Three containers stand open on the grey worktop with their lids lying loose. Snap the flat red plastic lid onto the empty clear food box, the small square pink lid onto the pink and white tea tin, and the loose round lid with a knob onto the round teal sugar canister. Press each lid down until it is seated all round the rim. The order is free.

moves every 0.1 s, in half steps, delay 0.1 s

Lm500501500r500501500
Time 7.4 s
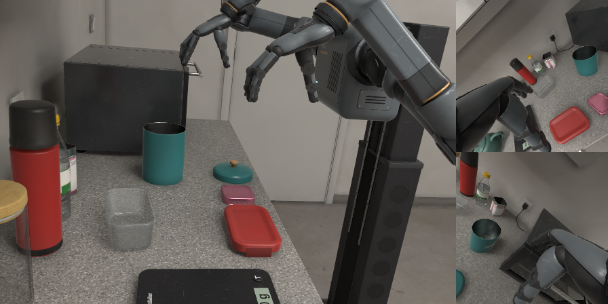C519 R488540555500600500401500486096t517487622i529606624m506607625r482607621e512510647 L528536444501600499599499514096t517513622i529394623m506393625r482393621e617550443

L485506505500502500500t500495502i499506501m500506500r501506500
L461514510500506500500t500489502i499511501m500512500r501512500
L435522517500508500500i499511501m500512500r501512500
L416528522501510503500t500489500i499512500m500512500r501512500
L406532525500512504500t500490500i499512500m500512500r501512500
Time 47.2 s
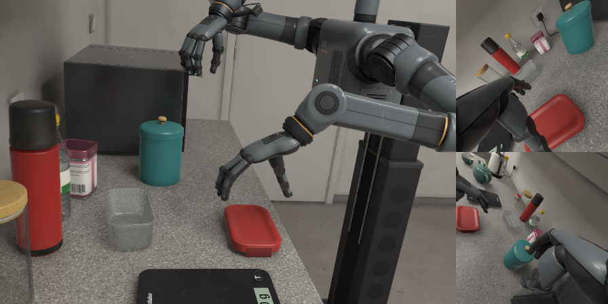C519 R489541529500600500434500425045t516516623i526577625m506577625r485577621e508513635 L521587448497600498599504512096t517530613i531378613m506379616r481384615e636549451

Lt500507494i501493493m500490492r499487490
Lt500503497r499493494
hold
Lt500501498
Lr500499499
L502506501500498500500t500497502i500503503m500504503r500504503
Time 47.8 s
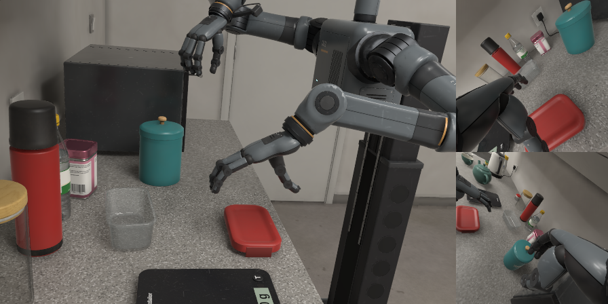C519 R489541529500600500434500425045t516516623i526577625m506577625r485577621e508513635 L521587448497600498599504512096t517537606i532371607m506369608r480370604e636549451

L504526501t500493507i499509508m500510508r501509508
L506546500502498501500t500488510i499512510m500512510r501511509
L507560499502498501500t500490507i499512509m500512509r501511509e508512512
L505562498502498501500t500496503i499506504m500505504r501505504e506512511
L503548499i500504502m500504502r500504503
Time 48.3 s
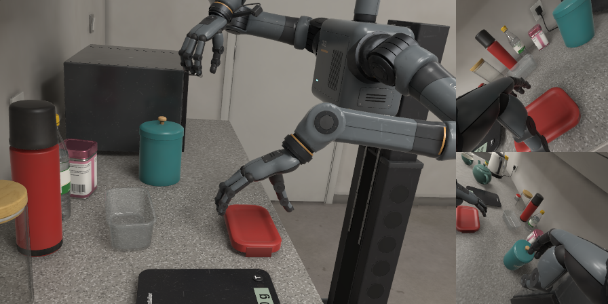C519 R489541529500600500434500425045t516516623i526577625m506577625r485577621e508513635 L522597448496600499599504514096t517525616i530384618m506383619r481382615e638551453

L502532501
L502524501t500499500r500502501
L502518501t500498500
L500508500t500497500
Lt500499500
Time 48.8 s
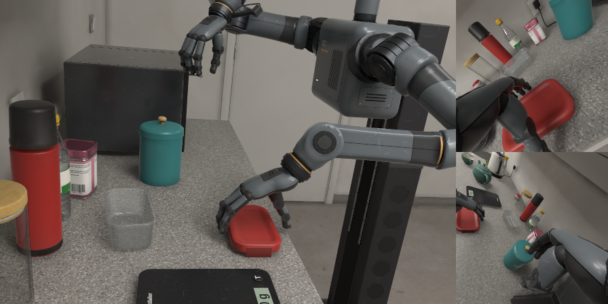C519 R489541529500600500434500425045t516516623i526577625m506577625r485577621e508513635 L522605448496600499599504514096t517523617i530386618m506385620r481385617e638554455

Lt500501500i500499500
Lt500497501i500501500
Lt500496502i500502502m500503502r500503502
Lt500491505i499508505m500508505r501509504
Lt500489505i499511505m500512504r501512504
Lt500488504i498515504m500512502r501511502
Lt500496501i500504501m500499500r500504501
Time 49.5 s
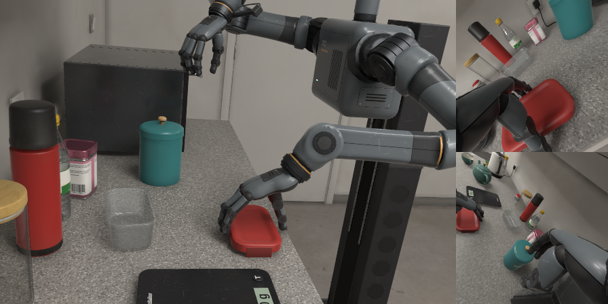C519 R489541529500600500434500425045t516516623i526577625m506577625r485577621e508513635 L522605448496600499599504514096t517515621i529393623m506393624r482393620e638554455

Lt500497501i500499500m500497500r500501500
Lt500493502i500500501m500498500r500501501
Lt500492503i500504502
Lr500502501
Lt499489503i499511503m500506501
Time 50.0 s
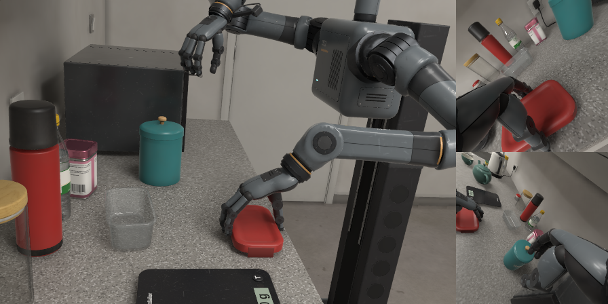C519 R489541529500600500434500425045t516516623i526577625m506577625r485577621e508513635 L522605448496600499599504514096t517510623i529395624m506395624r482397621e638554455

Lr500501500
Lt500488503
Lt501487503i499509502
L500502500
L500498500
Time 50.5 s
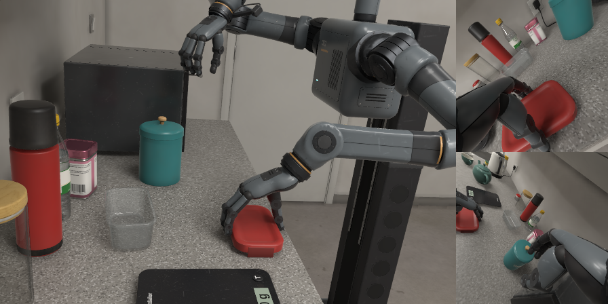C519 R489541529500600500434500425045t516516623i526577625m506577625r485577621e508513635 L522604448496600499599504514096t517510623i529397624m506398625r482397621e638553455

L500488500
L500470500
L494454500
L477442499500496500500
L454438497500494500500
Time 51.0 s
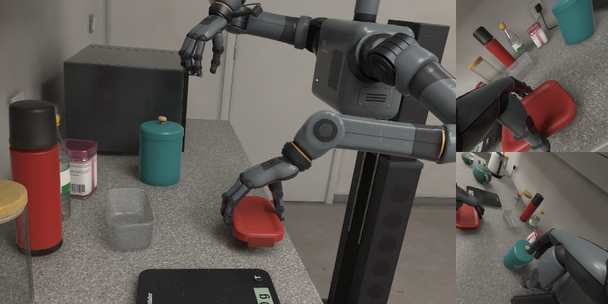C519 R489541529500600500434500425045t516516623i526577625m506577625r485577621e508513635 L520595448496600499599504516096t517510623i529397624m506398625r482397621e636551453

L428452492500494500500
L409472489500494500500
L404482487500492500500
L406486488499492502500
L406488486499494502500
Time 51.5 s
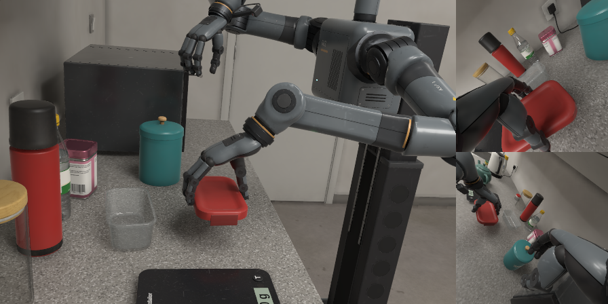C519 R489541529500600500434500425045t516516623i526577625m506577625r485577621e508513635 L497587445497600499598504522096t517510623i529397624m506398625r482397621e613549443

L405490485499494502500
L405490485499492502500
L406492486499492502500
L406492488499494502500t502488503r500502501
L414494489501496503500
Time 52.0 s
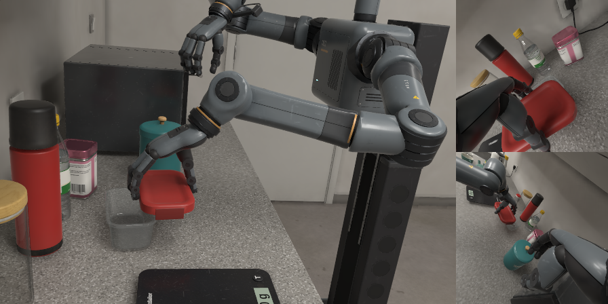C519 R489541529500600500434500425045t516516623i526577625m506577625r485577621e508513635 L473585442497600498596503527096t517510623i529397624m506398625r482397621e591550442

L434496493499496502500
L457498495499496502500r500501500
L479500498
L496500500
hold
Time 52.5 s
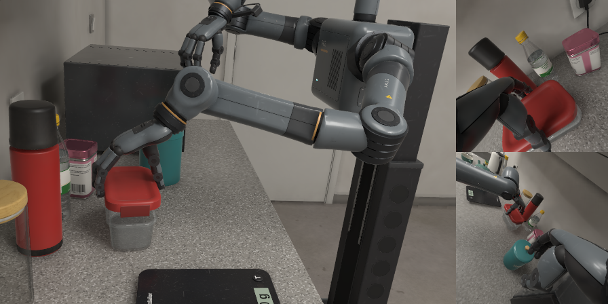C519 R489541529500600500434500425045t516516623i526577625m506577625r485577621e508513635 L460584440497600498595504530096t518510623i529397624m506398625r482397621e575552445

hold
L499506508492502503500
L498512514484504507500
L502518512484502508500
L505522509486500507500
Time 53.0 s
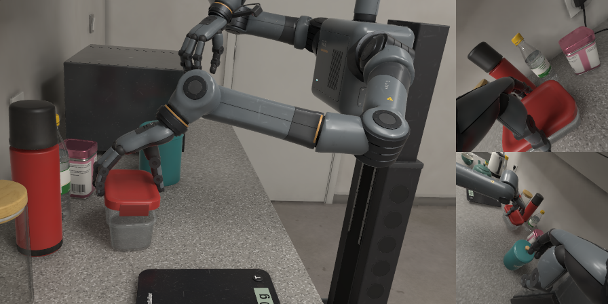C519 R489541529500600500434500425045t516516623i526577625m506577625r485577621e508513635 L460586442492599490595511528096t518510623i529397624m506398625r482397621e578554446

L505520504490500504500t500488503
L501514503
L500510500
L499508497
L498506495
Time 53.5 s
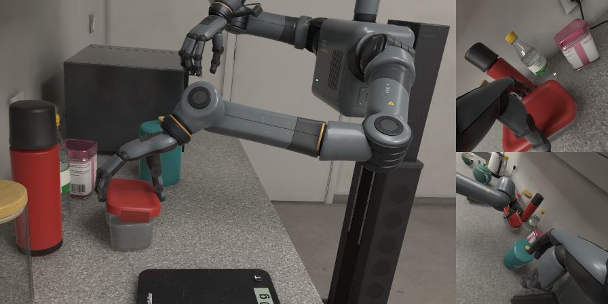C519 R489541529500600500434500425045t516516623i526577625m506577625r485577621e508513635 L460590442490598485595514528096t517511623i529397624m506398625r482397621e579556446

L497502492503500499500
L497504492505500498500
L496508494510500496500
L497512497511500494500
L499512497511500494500
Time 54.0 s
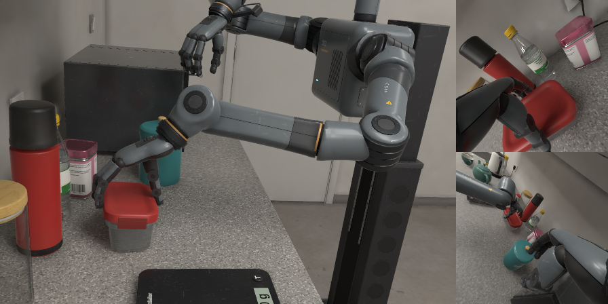C519 R489541529500600500434500425045t516516623i526577625m506577625r485577621e508513635 L459592441493599492596509528096t517511623i529397624m506398625r482397621e577556447

hold
L502500501503500499500
hold
hold
Lt500486503
L500504500503500499500t500475504i499514503m500507500r500503500
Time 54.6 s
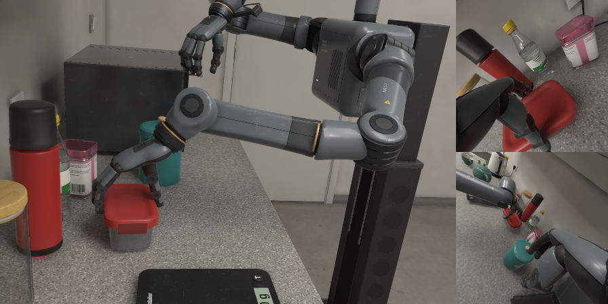C519 R489541529500600500434500425045t516516623i526577625m506577625r485577621e508513635 L460593441495600495596506528096t517511623i529397624m506398625r482397621e576556447

L500508500503500497500t500464504i499521504m500510501r500504501
L500510500503500497500i499522504r500505501
L502514501i499521504m500510501
L502516501t503465503i499522503m500511500
L502522501i499522504
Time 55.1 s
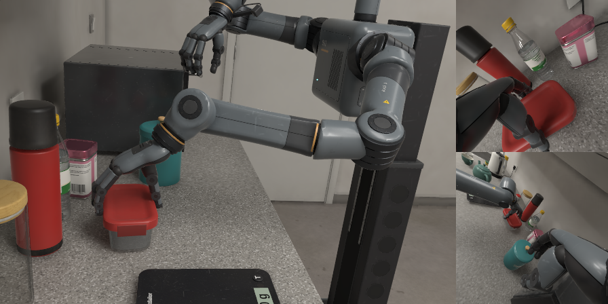C519 R489540529500600500434500425045t516516623i526577625m506577625r485577621e508513635 L460594441496600497596504528095t515509623i529397624m506398625r482397621e576556447

L502526501
L503528499
L501532498
L501536498t504467504i499523504r500506501
L501540498t502465503i498521504m500510501r500505501
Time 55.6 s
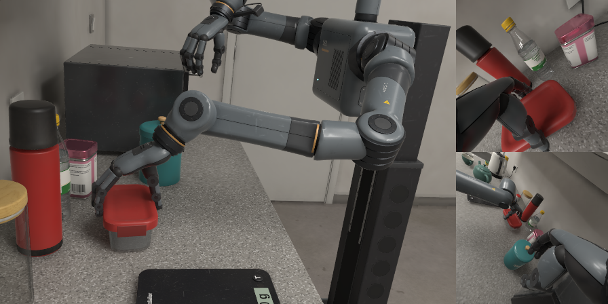C519 R489540530500600499434500425045t516516623i526577625m506577625r485577621e508513635 L459594441496600497596505528095t516509623i529397624m506398624r482397621e575556448

L501544498
L503546499
hold
L501544498
R492504493
Lt502471504i499518504m500509501r500504501
L501530498t501488503i499507502m500504501r500502500
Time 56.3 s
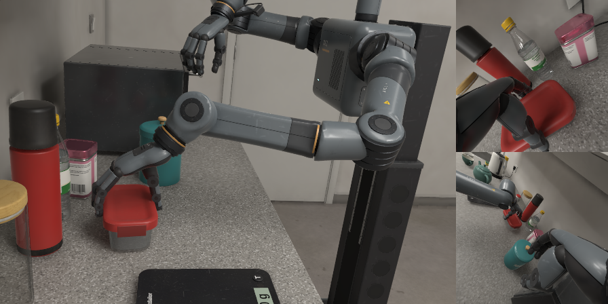C519 R490540530500600499434499425045t516516623i526577625m506577625r485577621e508513635 L459595441495600497596506528095t515509623i529396624m506398625r482397621e575557448

L501516498t501500500i500500501m500499500r500499500
L501510498t500501500i500499500m500499500r500499500
L501506498501500498500m500498500r500498500
L500486500t500499500i500499500m500498500r500498500
L500462500t500501500i500497499m500496500r500496499
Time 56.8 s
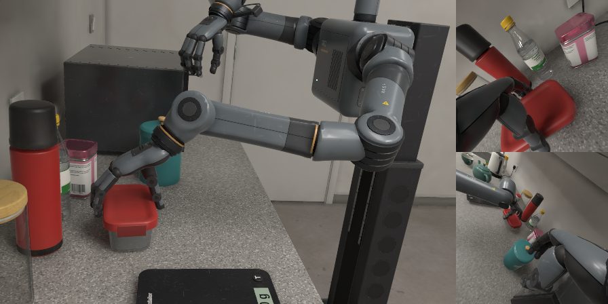C519 R489541529500600500434500425045t516516623i526577625m506577625r485577621e508513635 L459594441497600498596504528096t515513622i529393623m506395625r482394621e575556447

R499500502 L510438506t501508496i501492495m500491496r499491496e507472483
L526424517t501514493i501492494m500488493r499489493
L547430528i501494495m500489493r499492495
L567444538i501494495m500494496r499495497
L574452541t501502499
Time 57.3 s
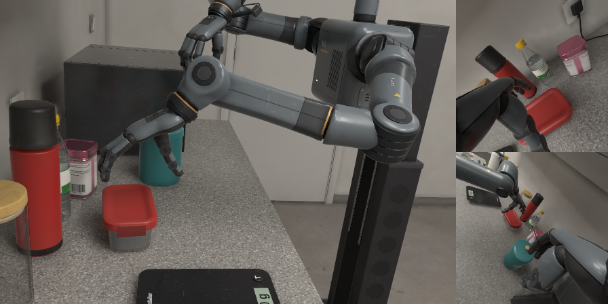C519 R489541529500600500434500425045t516516623i526577625m506577625r485577621e508513635 L467578445496600497596505529096t516525616i530386618m506382618r481383615e580550443

L572456540
L560464533
R500500500 L544474524
L524486514
hold
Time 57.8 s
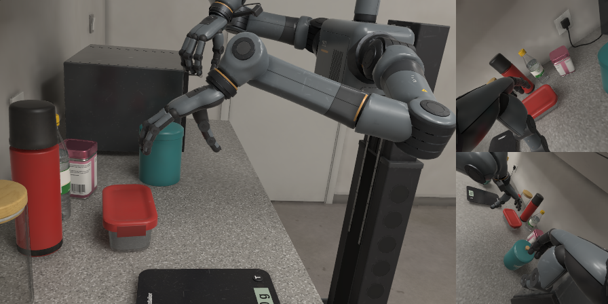C519 R489540529500600500434500425045t516516623i526577625m506577625r485577621e508513635 L483568453496600497596505529096t517526615i530382616m506381617r481382614e595545440

L500500500501502498500
hold
hold
hold
hold
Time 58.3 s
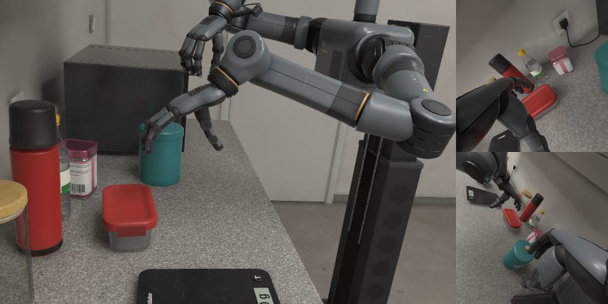C519 R489541529500600500434500425045t516516623i526577625m506577625r485577621e508513635 L483568453497600497596504528096t517526615i530382616m506381617r481382614e594545440

hold
hold
hold
hold
hold
